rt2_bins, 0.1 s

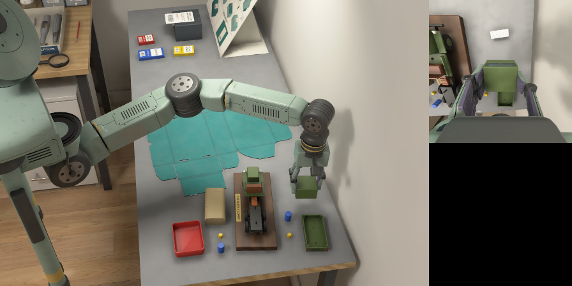R 805 -282 87, -2 0 -100, 89 -46 -2, 57. Base. Camera 145 -1025 1183, 33 64 -69, 88 -47 -2

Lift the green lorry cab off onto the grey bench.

0 129 127 116 128 128 128 145 128 128 128
